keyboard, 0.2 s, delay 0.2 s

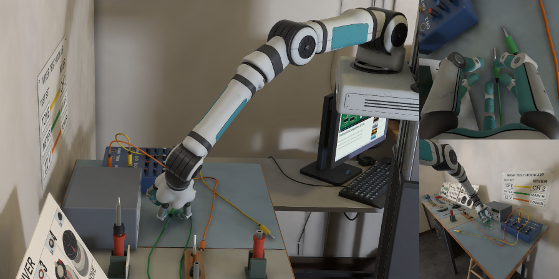R -65 817 1611, -14 76 64, 17 65 -74, 40, tips 0 -28 146, 27 -9 146, 17 23 146, -17 23 146, -27 -9 146. Camera 853, 2 36 93, 100 -5 0

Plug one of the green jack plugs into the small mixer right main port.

> f3 s2 x9 thumb 0 4 0 index -4 2 0 middle -3 -4 0 ring 3 -4 0 little 4 1 0
